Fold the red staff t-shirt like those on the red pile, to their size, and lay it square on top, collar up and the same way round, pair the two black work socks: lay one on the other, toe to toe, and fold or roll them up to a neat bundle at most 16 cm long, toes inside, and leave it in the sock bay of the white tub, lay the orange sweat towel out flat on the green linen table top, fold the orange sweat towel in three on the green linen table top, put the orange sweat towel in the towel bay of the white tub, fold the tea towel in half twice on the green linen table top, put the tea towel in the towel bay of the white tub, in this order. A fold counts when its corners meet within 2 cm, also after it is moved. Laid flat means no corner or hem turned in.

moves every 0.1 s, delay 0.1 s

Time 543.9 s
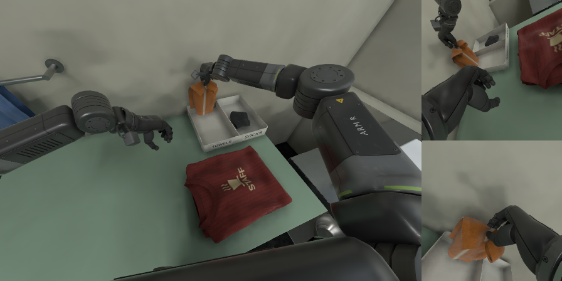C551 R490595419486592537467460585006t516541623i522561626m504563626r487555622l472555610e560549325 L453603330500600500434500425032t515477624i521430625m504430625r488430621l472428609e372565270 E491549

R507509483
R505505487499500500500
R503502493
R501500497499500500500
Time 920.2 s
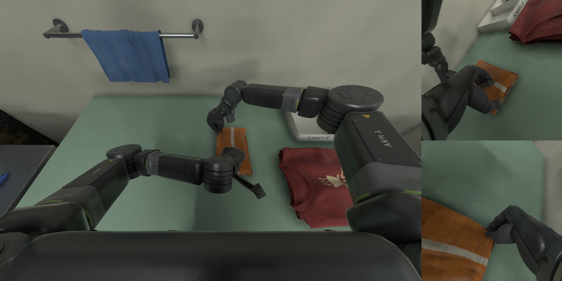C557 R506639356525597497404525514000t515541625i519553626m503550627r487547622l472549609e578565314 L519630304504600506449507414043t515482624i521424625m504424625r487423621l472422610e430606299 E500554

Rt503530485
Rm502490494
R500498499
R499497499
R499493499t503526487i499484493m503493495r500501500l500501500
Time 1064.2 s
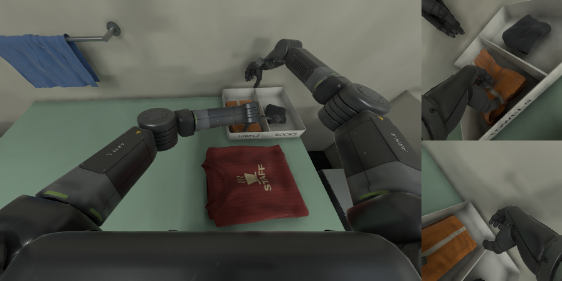C557 R548612412498600505453495588043t515518625i521576625m504576625r488577622l473579609e579564313 L539641365500600503480503402040t515478623i520423625m504421625r488424621l473421609e460580311 E500554

Lt499502502i500503500m500505500r500507500l500507500
Lt499506503m500504501r500507500l500506500
Lt499507503i500500501r500505500l500505500
Lr500504500
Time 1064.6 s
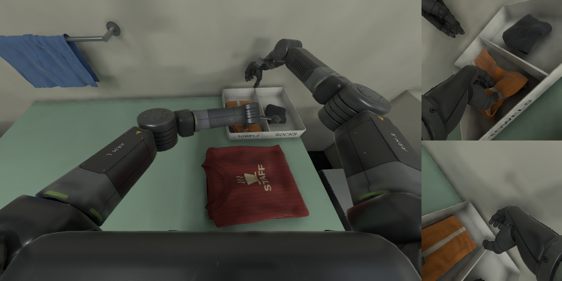C557 R548612412498600505453495588043t515518625i521576625m504576625r488577622l473579609e579564313 L539641365500600504480504402020t517465621i520431624m504429624r488430622l473429609e460580311 E500554

Lt499505502r500503500l500503500
Lt499505501m500503500r500503500
Ll500502500
Lt499505501i501499500r500502500
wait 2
L499502498499500500500
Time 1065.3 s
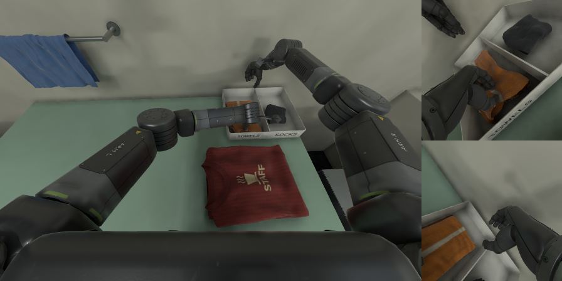C557 R548612412498600505453495588043t515518625i521576625m504576625r488577622l473579609e579564313 L539641366500600504480504402024t516470623i521432625m504430625r487435622l473434609e460580311 E500554

Lt499504501
L499501498498500500500
hold
hold
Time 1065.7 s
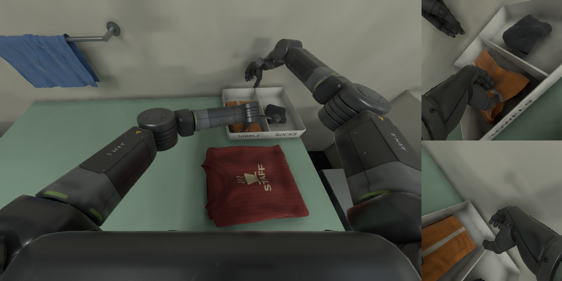C557 R548612412498600505453495588043t515518625i521576625m504576625r488577622l473579609e579564313 L539641366500600503480503402025t516471624i521431625m504430625r487435622l473434609e460580311 E500554

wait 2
L499501498m500501500
L499500499t499504501i500498501m500499500r500497500l499497500
L499498499t499506501i500497501r500494500l499493500
L499495499m500498500r500493500l500493500
L499493499t499506500i500497500m500498500l500495500
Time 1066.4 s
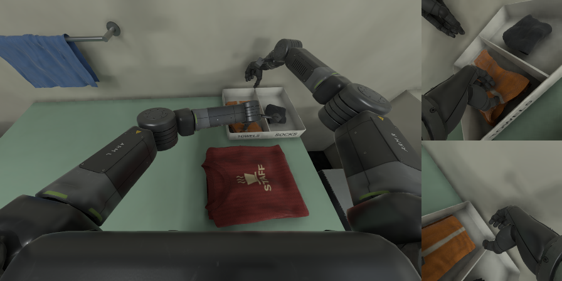C557 R548612412498600505453495588043t515518625i521576625m504576625r488577622l473579609e579564313 L539641366500600502480502402028t515474624i521430625m504430625r487433622l472431609e460580311 E500554

L499490499
L499485499t500505500i500498500m500498500r500498500l500498500
L498478501500502500500t500502500i500498500m500498500r500498500l500497500
L497474503499504501500r500498500
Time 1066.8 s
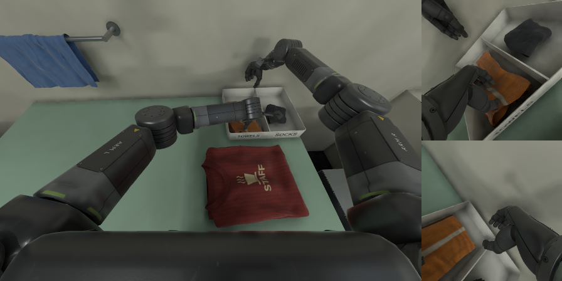C557 R548612411498600505453495588043t515518625i521576625m504576625r488577622l473579609e579564313 L539636365500600502480502402038t515480624i521427625m504427625r487427622l473425609e460579312 E500554

L495472506498505501500t500501500i500498500m500498500r500498500l500498500
L494472508497506501500e495482506
L492473511497506500500t500502500i500498500m500498500r500498500l500498500
L490475512498506500500i500499500
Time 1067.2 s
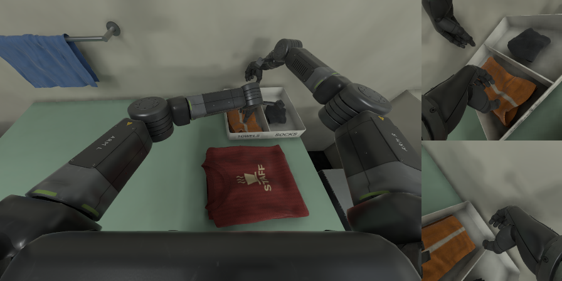C557 R548612411498600505453495588043t515518625i521576625m504576625r488577622l473579609e579564313 L537626368499600499473499404041t515481624i521425625m504425625r487425622l473423609e457573314 E500554

L489477512498505500500i500499500
L491483509
L494488507499502500500
hold
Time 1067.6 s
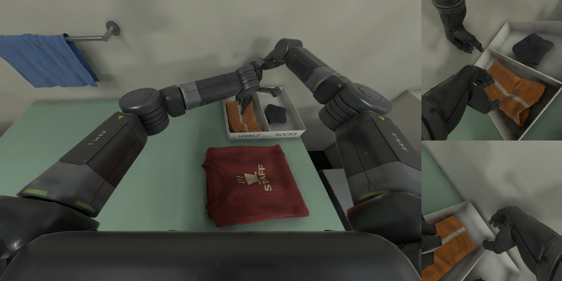C557 R548612411498600505453495588043t515518625i521576625m504576625r488577622l473579609e580564313 L534619372499600497468497405043t515482624i521424625m504424625r487424622l473421609e455568315 E500554

hold
hold
R499495497501501500500 L495496498
R498489494 L490491497501499500500
R498480490501503500500 L482482496502498500500
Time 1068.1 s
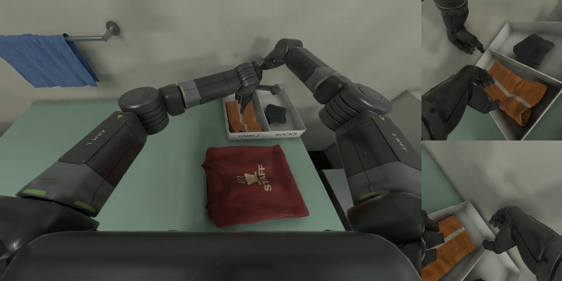C557 R548612411498600505453494588043t515518625i521576625m504576625r488577622l473579609e580564312 L533618373499600497467496406043t515482624i521424625m504424625r487424622l473421609e454568316 E500554

R497472486501505501500 L475475494503497499500
R496466482502507501500 L468468493503497499500e465486505
R494464480502507501500 L465466492503497499500e462485503
R494463479502507501500 L464465493503496499500e465482502
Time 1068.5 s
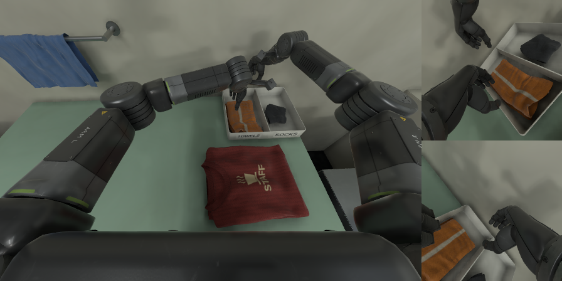C557 R547603407498600507459492591043t515518625i521576625m504576625r488577622l473579609e588560309 L525610371499600500470500404043t515482624i521424625m504424625r487424622l473421609e444565317 E500554

R493464479501506501500e517481491 L464465494503496499500e465485499
R492465478501506500500 L465465495503497499500e468485498
R491466477501505500500 L465464495503497500500
R490466477502505500500 L465464496503497500500
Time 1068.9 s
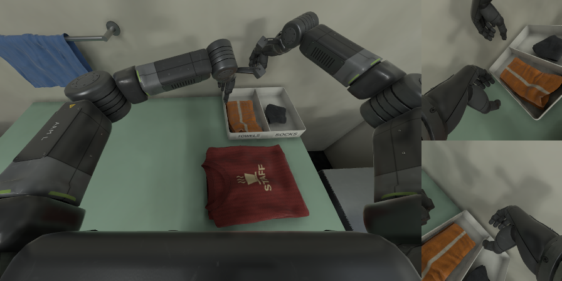C557 R545589399497599510467490594043t515518625i521576625m504576625r488577622l473579609e596553306 L512597370501600505475505403043t515482624i521424625m504424625r487424622l473421609e430558317 E500554

R490467476502505500500 L465465496502497500500
R488466476501505500500 L464464496502497499500
R487467475501505501500 L465464495502497499500
R485468475501505501500 L464464496503497500500
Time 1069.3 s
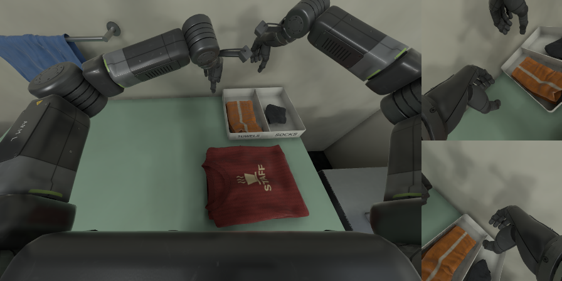C557 R541577391498599513473487596043t515518625i521576625m504576625r488577622l473579609e600548303 L499584369501600508479508403043t515482624i521424625m504424625r487424622l473421609e419553316 E500554

R485468474502505500500 L465464496503497500500e474483490
R485469474501505500500 L466464496502497500500e475481489
R484470473501505500500 L466463496502497500500
R482471473501504500500e497481498 L466463496502497500500
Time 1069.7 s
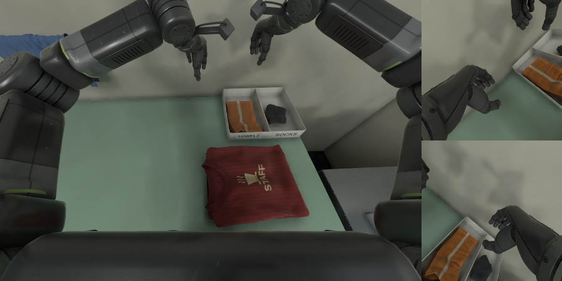C557 R536565381498599515480485597043t515518625i521576625m504576625r488577622l473579609e601542302 L486570367501599512483512402043t515482624i521424625m504424625r487424622l473421609e409547312 E500554

R482471473502504500500 L467464496503497499500
R482473473501504500500 L468466496503497499500
R484476475501504501500 L471469497
R487482481501503501500 L479476498501498500500
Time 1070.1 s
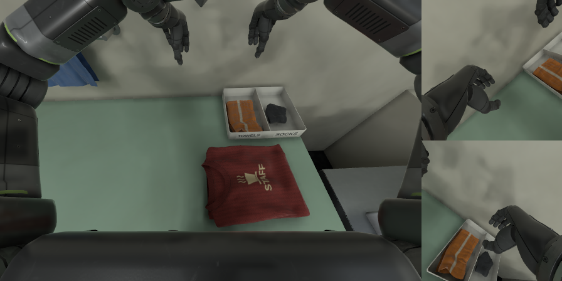C557 R530554371499599517486483598043t515518625i521576625m504576625r488577622l473579609e599535301 L473556366502599516487516402043t515482624i521424625m504424625r487424622l473421609e400541307 E500554

R492489488501502500500 L486484499
R496494494
L498497499
L500499499501500500500
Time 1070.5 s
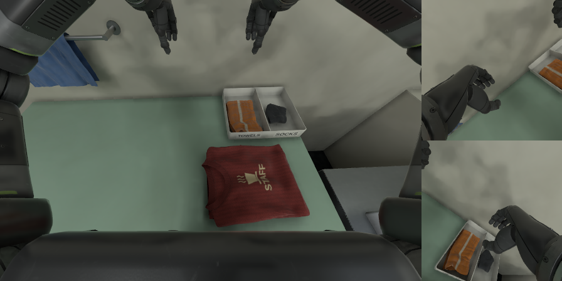C557 R526549366499598518489482598043t515518625i521576625m504576625r488577622l473579609e598531301 L467549366502599517489517402043t515482624i521424625m504424625r487424622l473421609e398539305 E500554

hold
hold
B500501500
B500506500
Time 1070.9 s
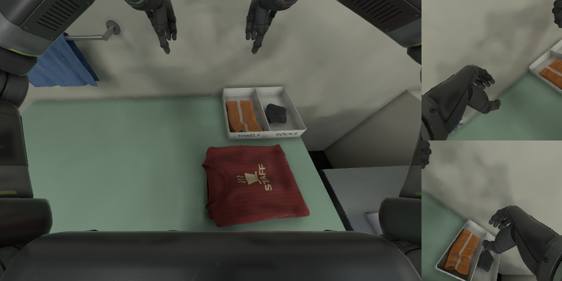C557 R526549366499598518489482598043t515518625i521576625m504576625r488577622l473579609e597531301 L467549366502598517489517402043t515482624i521424625m504424625r487424622l473421609e397539304 E500554

B500512501
B499519501
B499525501
B499531501
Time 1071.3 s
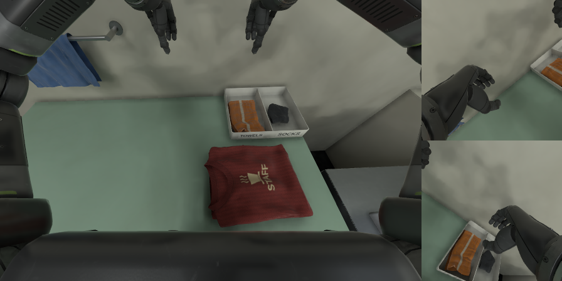C557 R526549366499598518489482598043t515518625i521576625m504576625r488577622l473579609e596531301 L466549366501598517489517402043t515482624i521424625m504424625r487424622l473421609e396539304 E500554

R498498498500501500500 B499537502
B499543503
R499499499 B499548503
B498552503
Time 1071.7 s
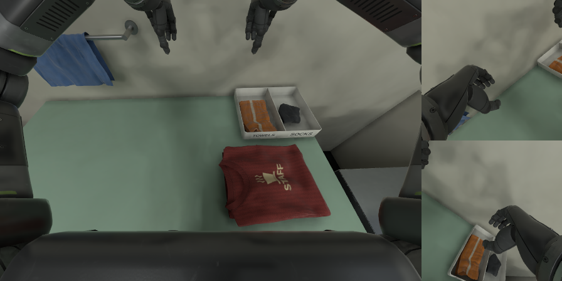C557 R526549366499598518490482598043t515518625i521576625m504576625r488577622l473579609e594531302 L466549366501598517489517402043t515482624i521424625m504424625r487424622l473421609e394539304 E500554

B498555503
B498559503
B498563503
B498566503
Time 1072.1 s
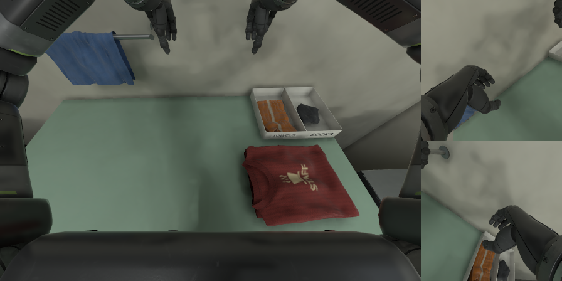C557 R526549366499598518490482598043t515518625i521576625m504576625r488577622l473579609e597531301 L467549366501598517489517402043t515482624i521424625m504424625r487424622l473421609e397539305 E500554

B498568503
B498569504
B498570504
B498571504
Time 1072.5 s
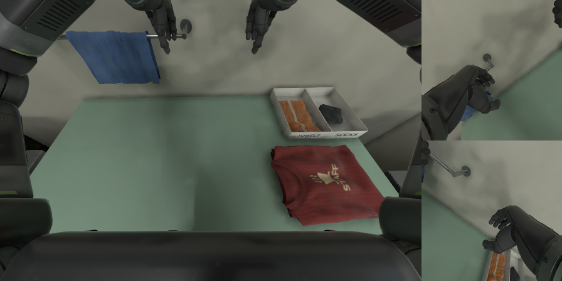C557 R526549366499598518490482598043t515518625i521576625m504576625r488577622l473579609e597531301 L467549366502598517489517402043t515482624i521424625m504424625r487424622l473421609e397539304 E500554

B498570503
B498569504
B498566504
B498565503
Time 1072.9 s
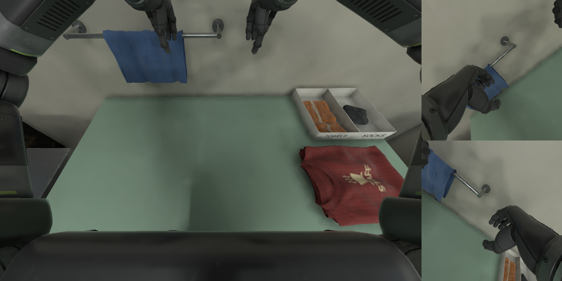C557 R526549366499598518490482598043t515518625i521576625m504576625r488577622l473579609e598531301 L467549366502598517489517402043t515482624i521424625m504424625r487424622l473421609e398539305 E500554

B498563503
B498560503
B498555503
B499550502
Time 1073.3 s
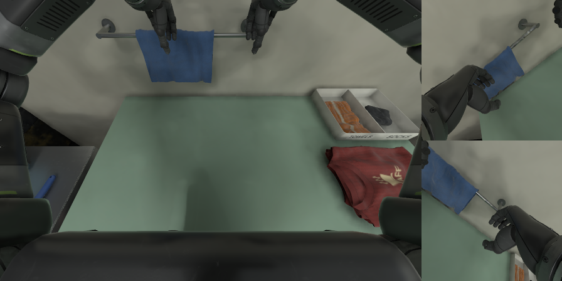C557 R526549366499598518490482598043t515518625i521576625m504576625r488577622l473579609e594531301 L467549366502598517489517402043t515482624i521424625m504424625r487424622l473421609e394539304 E500554

B499546502
B499541502
B499536502
B499529502
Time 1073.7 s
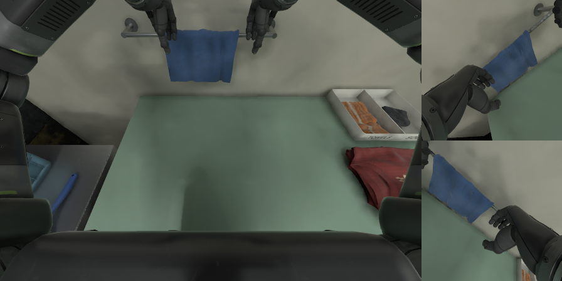C557 R526549366499598518490482598043t515518625i521576625m504576625r488577622l473579609e598531301 L467549366502598517489517402043t515482624i521424625m504424625r487424622l473421609e398539305 E500554

B499523502
B499517501
B500511500
hold
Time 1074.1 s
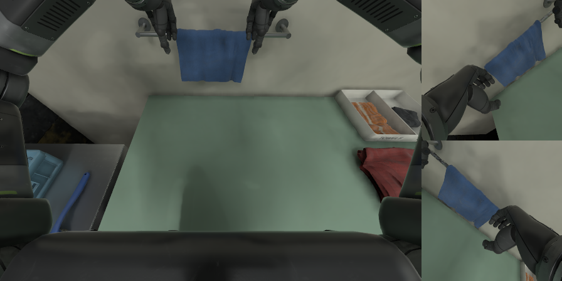C557 R527549366499598518490482598043t515518625i521576625m504576625r488577622l473579609e598531301 L467549366502598517489517402043t515482624i521424625m504424625r487424622l473421609e398539305 E500554

hold
L502499499
hold
hold
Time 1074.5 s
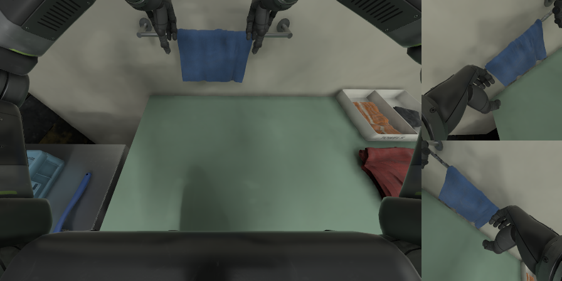C557 R526549366499598518490482598043t515518625i521576625m504576625r488577622l473579609e597531301 L467549366501598517489517402043t515482624i521424625m504424625r487424622l473421609e397539305 E500554

hold
hold
hold
hold
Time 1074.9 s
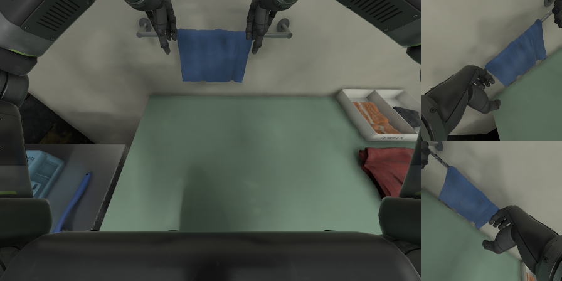C557 R526549366499598518490482598043t515518625i521576625m504576625r488577622l473579609e597531301 L467549366502598517489517402043t515482624i521424625m504424625r487424622l473421609e397539305 E500554

R501498503 L501498503
R501496508499500500500 L501496507499500500500
R501495517498501500500 L503495516498499500500
R501494524498501500500 L504493524498499500500
R501494531497501500500 L505494532498499500500
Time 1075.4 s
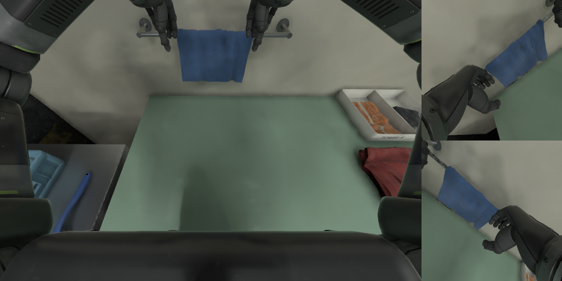C557 R526548369499599517490483598043t515518625i521576625m504576625r488577622l473579609e596531303 L467548369502599516489516402043t515482624i521424625m504424625r487424622l473421609e399538306 E500554

R502494534497502500500 L505494535497499501500
R502494535497502500500 L505495536497499501500
R502495535498502499500 L505495535497499500500
R502497535498501499500 L504497535498499500500
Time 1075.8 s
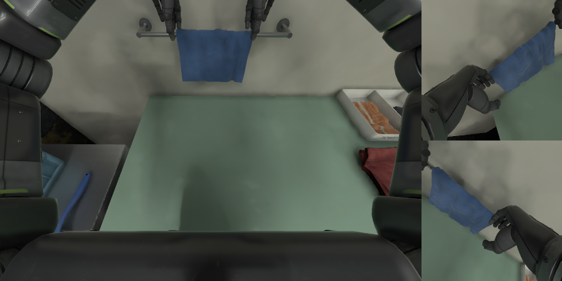C557 R527546382499599512492488599043t515518625i521576625m504576625r488577622l473579609e588530307 L469546382501599511490511401043t515482624i521424625m504424625r487424622l473421609e409536310 E500554

R502499536498501499500e470495510 L504498536499499500500
R502500538 L504500538
R502501538 L504502538
R502506530 L503506530
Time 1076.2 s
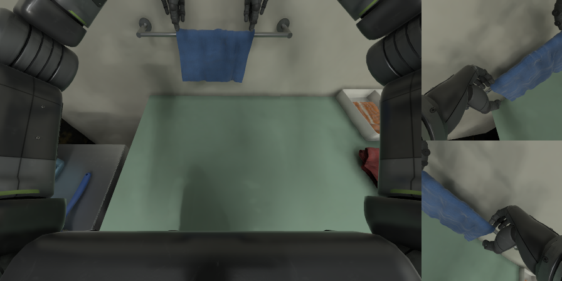C557 R528546396501600509493491599043t515518625i521576625m504576625r488577622l473579609e576529311 L471546397501600508492508401043t515482624i521424625m504424625r487424622l473421609e422534314 E500554

R501510520 L501509521
R500511510 L500511510
R500510503 L500510503
R500506499 L500506499500500500500
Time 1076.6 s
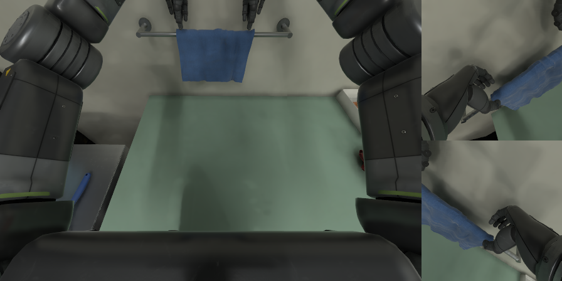C557 R528549405501600509493491599043t515518625i521576625m504576625r488577622l473579609e568530313 L471549406501600509492509401043t515482624i521424625m504424625r487424622l473421609e431534315 E500554

hold
hold
R500499499
hold
hold
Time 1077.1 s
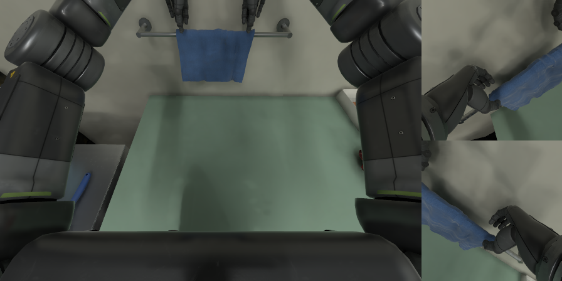C557 R528551406501600509494491599043t515518625i521576625m504576625r488577622l473579609e569531313 L471551406500600509491509401043t515482624i521424625m504424625r487424622l473421609e431535315 E500554

R499503498499500500500 L499503498499500500500
R500507497498500500500t500501500i500499500m500499500r500499500l500499500 L500507498498500500500t501498500i500501500m500501500r500501500l500501500
R500510497498500500500 L500510498t500499500
R500510498t500503500i500497500m500497500r500497500l500497500 L500510498499500500500t500497500i500503500m500503500r500503500l500503500
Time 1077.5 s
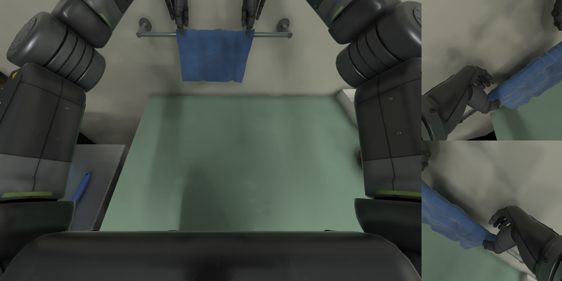C557 R528553406501600508494492600043t515518625i521576625m504576625r488576622l473578609e568532314 L472553406500600507491507401042t515482624i521424625m504424625r487424622l473422609e431535316 E500554

R500509499t500505499i500499500m500499500 L499509498t500496500m500501500e498501501
R500507499t500509499i500497500m500499500 L499507499t500498500m500502500e499502501
Rt499500500i500499500m500499500 Le501500500
Rt500497500 L500501498500500500500t500501500
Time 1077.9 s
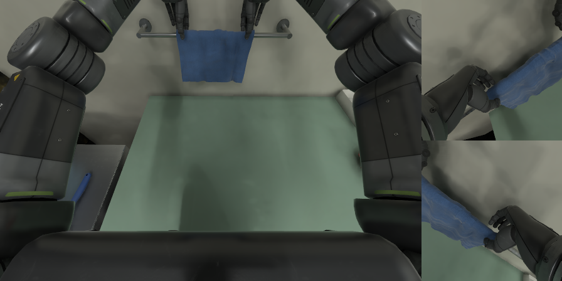C557 R528557406501600507494493600034t515525624i521573625m504574625r488574622l473576609e570534314 L471557406500600506492506401037t515479624i521427625m504426625r487427622l473424609e430537316 E500554

hold
Rt500501500i500497500m500498500r500497500l500497500 L500499498t500498500i500503500m500502500r500502500l500503500
R500499498t500503500i500498500m500499500 Lt500496500i500502500m500501500
R500500498t501508499i500497499 L500500499t500498500i500502500m500502500l500502500
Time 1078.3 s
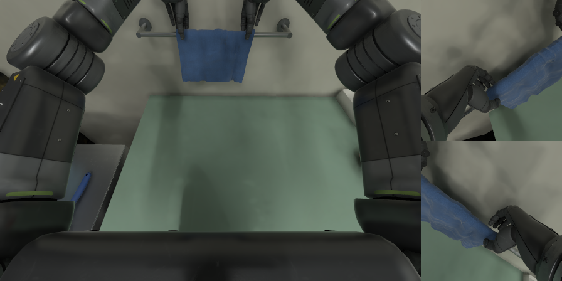C557 R528557406501600507494493600035t515522624i521571625m504572625r488572622l473574609e570534314 L471557406500600506492506401035t515478624i521429625m504428625r487428622l473426609e429537316 E500554

Rt500500501i500499500 Lt500497500i500502500
Rt500503500i500497500m500498500 Lt500501500i500501500
Rt499497500i500501500m500499500 L500499498t500501500
Rt499500500i500501500r500498500l500498500 Lt500499500i500501500m500501500r500503500l500503500
Rt500504499i500499500m500499500 Lt500493499i500503499m500502499
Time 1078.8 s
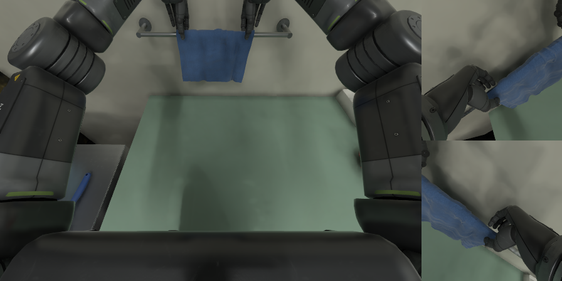C557 R528557406501600507494493600029t515526624i521569625m504571625r488571621l473573609e570534314 L471557406500600506492506401032t515477624i521430625m504429625r487429622l473427609e430537316 E500554

Rt500501500i500499500m500498500l500498500 Lt500499500i500501500m500501500
Rt500502500m500499500 Lt500496499i500503500m500502500
Rt501505499i500498499m500498499 Lt500501500i500500501
Rt501500500i500501500m499500500 Lt500497500i500501500m500501500
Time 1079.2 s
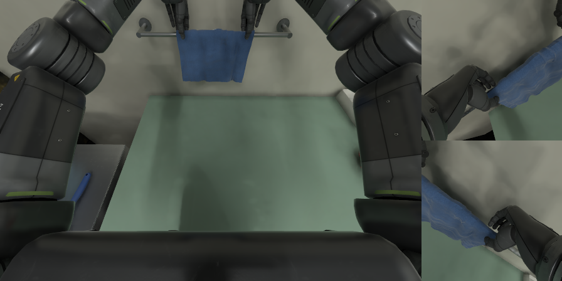C557 R528557406501600507494493600027t515527624i521569625m504569625r488569621l473571609e570534314 L471557406500600506492506401025t515473624i521433625m504432625r487431622l473430609e430537316 E500554

Rt500503499i500498500m500499500r500498500l500498500 Lt500500501i500501500m500502500r500502500l500502500
Rt499498501i500498501m500497501 Lt500499500i500503499m500501500
Rt500501500i500501500m501500500r500498500 Lt500495499i500505499m500502500
Rt500498501i501500500m500499500 Lt500501500i500500501m500501500
Rt500501500i500499500m500499500 Lt500501500i500498500
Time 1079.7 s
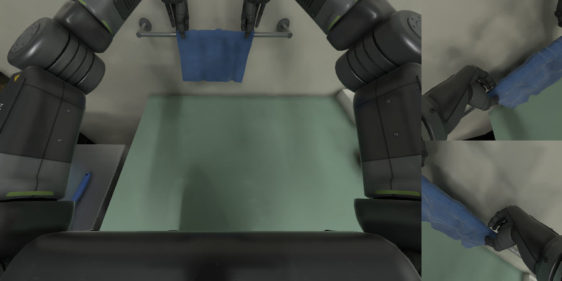C557 R528557406501600507494493600024t515529624i521567625m504567625r488567621l473569609e570534314 L471557406500600506492506401021t515471624i521436625m504433625r488433622l473431609e430537316 E500554

Rt500505499i500496500m500497500 Li500498500
Rt500499500i500501500m499500500
Ri500499500m499500500
Rt500498501i500500501r500496500l500496500 Lr500502500l500502500
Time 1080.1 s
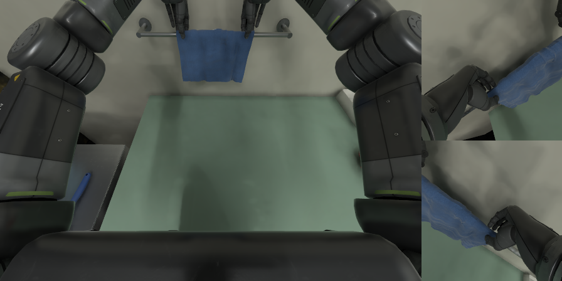C557 R528557406501600507494493600020t515531624i521566625m504566625r488566621l473569609e570534314 L471557406500600506492506401022t515472624i521434625m504434625r488433622l473431609e430537316 E500554

Rt500504500i500497500m501498500r500494500l500494500 Lt500495499i500503499m500501499
Rt500501500i500498500m501498500r500499500l500498500 Lt500501500i500499500m499500500
Rt500503499i500497499r500497500l500497500 Lt500497500i500502500m500501500
Rt500499500i500499500m500499500r500502500l500502500 Lt501494499i500503500m500502500r500504500l500504500
